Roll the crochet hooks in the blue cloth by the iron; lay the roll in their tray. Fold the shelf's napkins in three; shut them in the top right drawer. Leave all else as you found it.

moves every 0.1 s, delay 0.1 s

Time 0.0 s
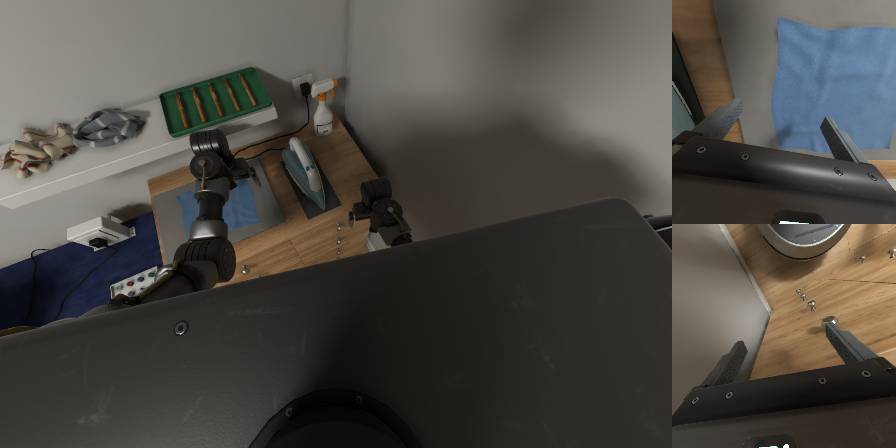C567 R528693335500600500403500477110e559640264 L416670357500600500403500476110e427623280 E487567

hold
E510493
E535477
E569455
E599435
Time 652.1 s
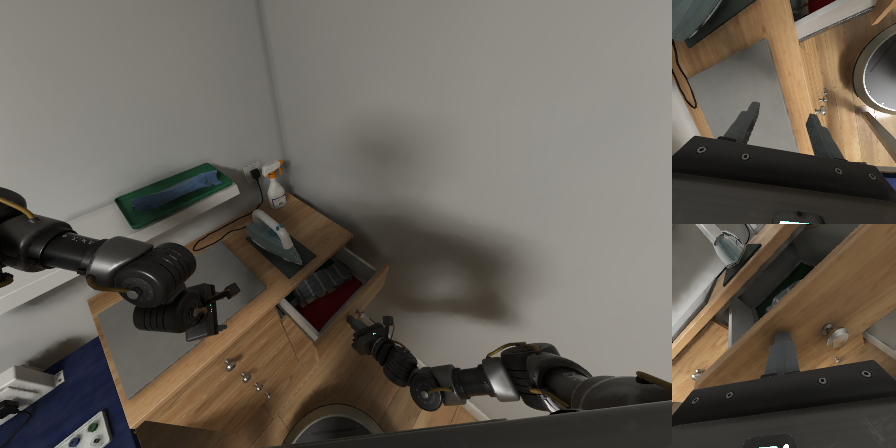C545 R507692332441536572580539545000e599632279 L423646314495592538528538412066e373554304 E495545

R475503525
R475503525499500498500
R476503525
R475503525
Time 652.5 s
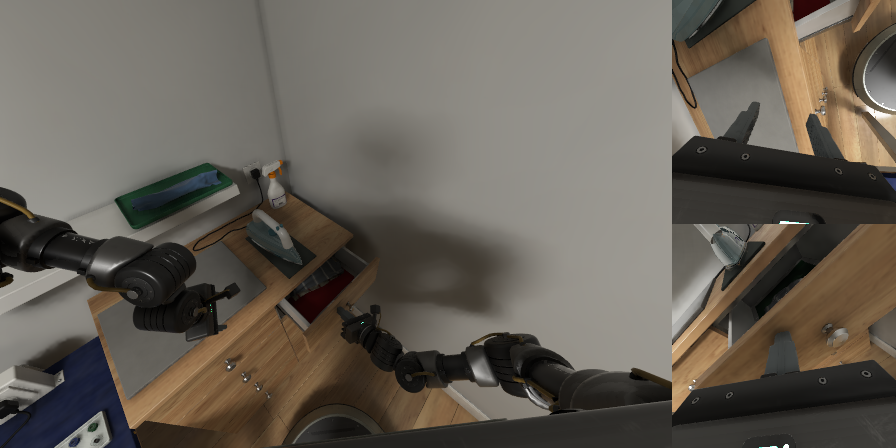C545 R500692339441537572580539546000e594632282 L423646314495592538528538412066e373554304 E495545

R475504525499501499500
R475504525
R476504525498500498500
R476504525
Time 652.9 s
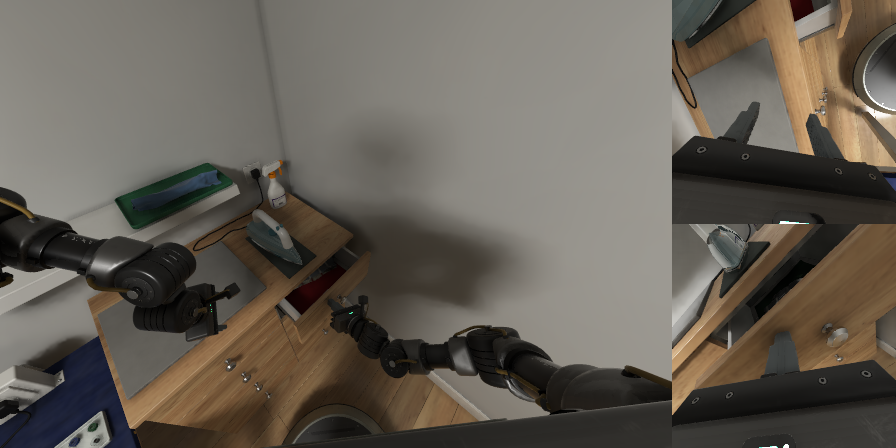C545 R491692347441538572580539545000e584633288 L423646314495592538528538412066e374554304 E495545

R476504525
R477504525
R477504525
R477504525499501498500
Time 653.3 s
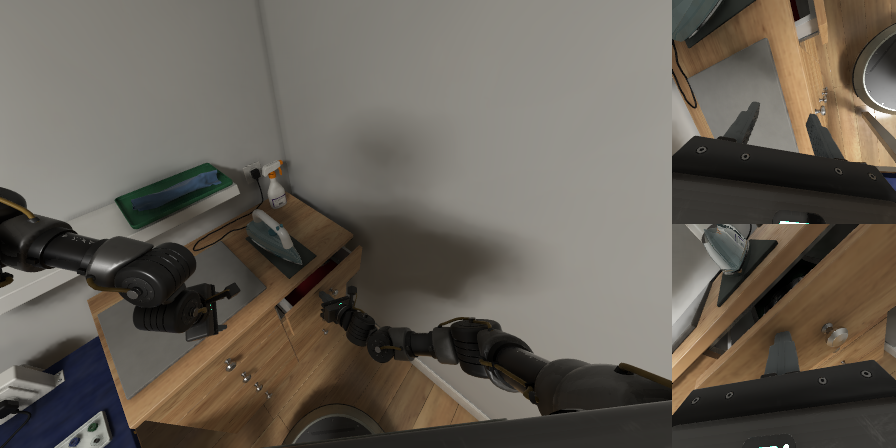C545 R483692355441538571580539545000e575632291 L423646314495592538528538412066e374554304 E495545

R478504524
R480504522
R482505520498500498500
R484505518
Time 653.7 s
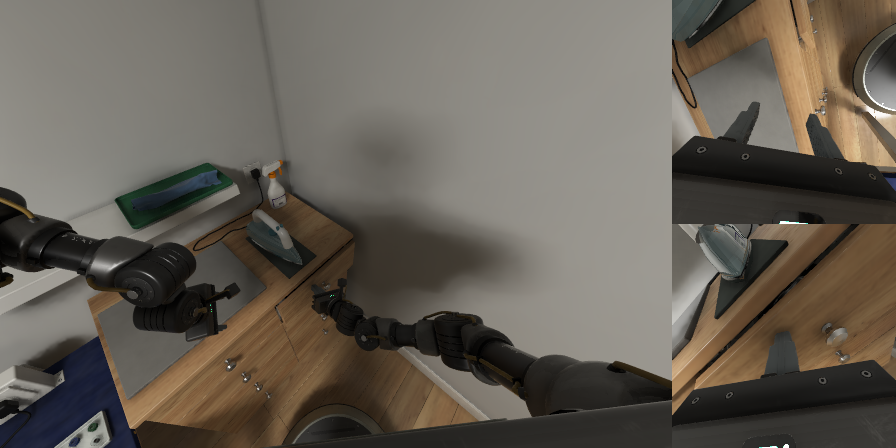C545 R476692360442539571581539545000e568632293 L423646314495592538528538412066e374554304 E495545

R487505516
R489505514
hold
hold
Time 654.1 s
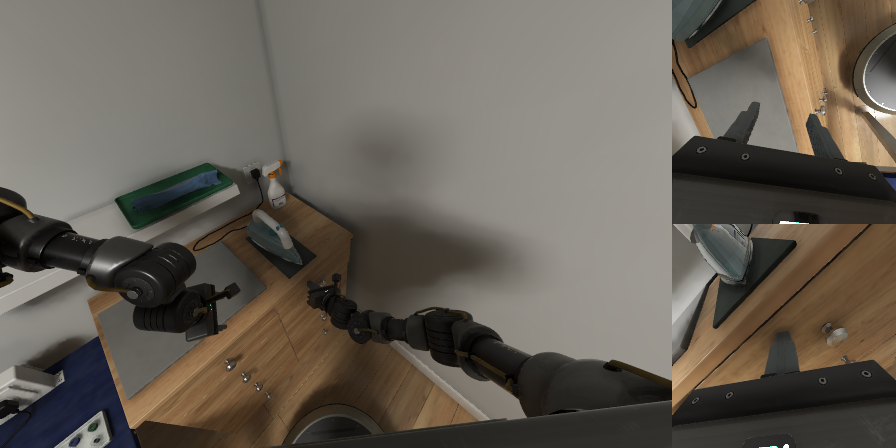C545 R473692364442540571581539545000e562631295 L423646314495592538528538412066e374554304 E495545

R497505507
hold
hold
R496505508
hold
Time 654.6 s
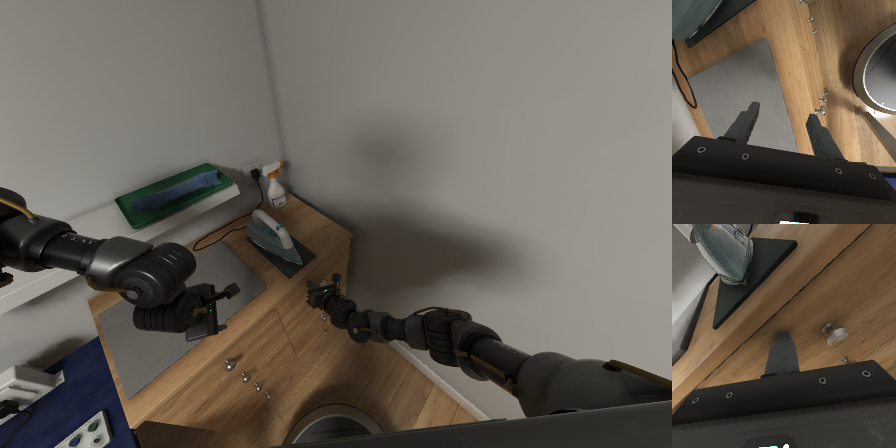C545 R472692364442540571581539545000e562631295 L423646314495592538528538412066e374554304 E495545

R495505509
R495505509
R494505509
R495505509
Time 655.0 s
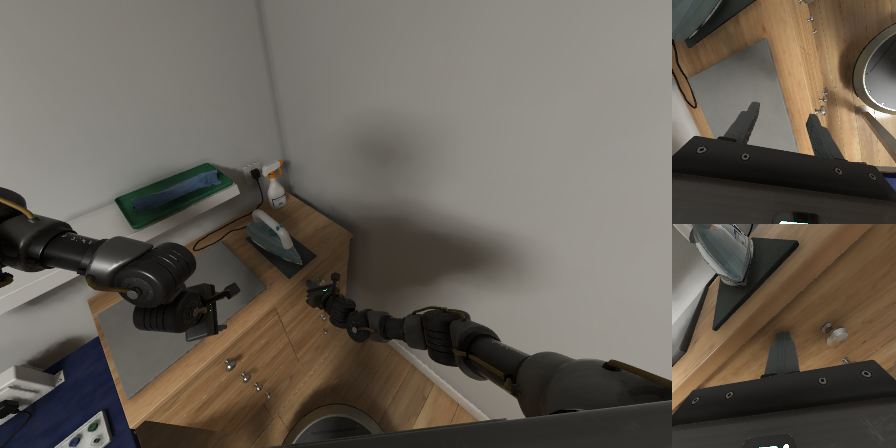C545 R472692365442540571581539545000e560630296 L423646314495592538528538412066e373554304 E495545

R495505509
R494505509
R494505510
R493505511
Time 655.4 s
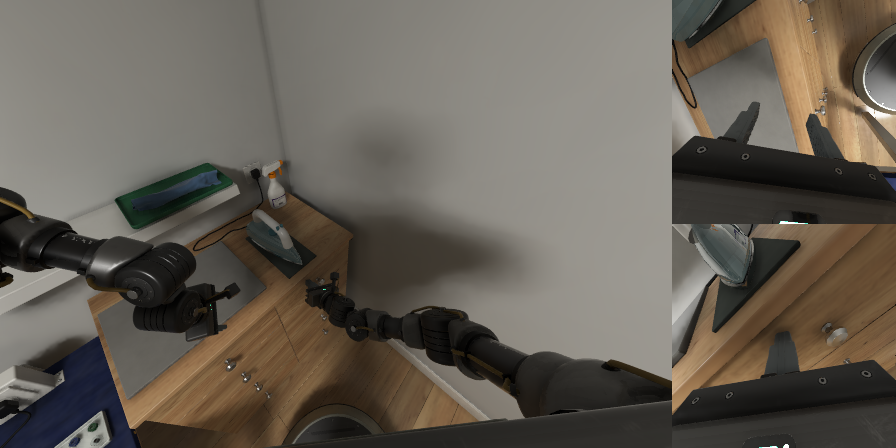C545 R471692365442540571581539545000e559630296 L423646314495592538528538412066e373554305 E495545

R492505512
R491505513
R490505513
R490505514
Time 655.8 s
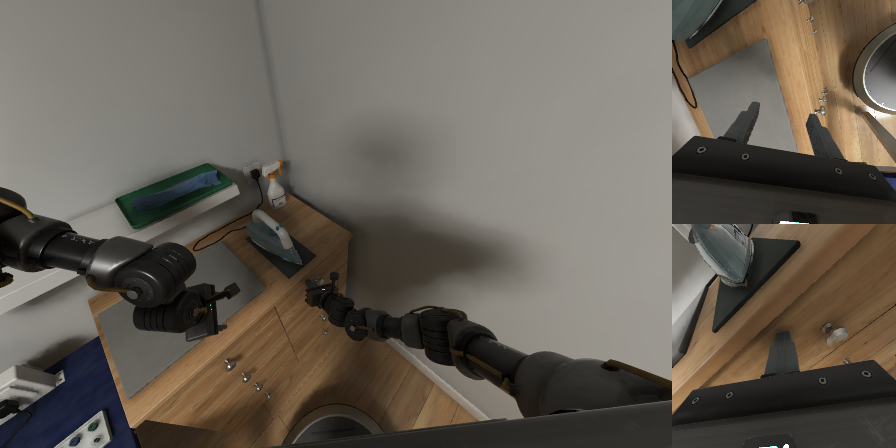C545 R471692366442540571581539545000e559630296 L423646315495592538528538412066e373554305 E495545

R489505515
hold
hold
hold
R493504511
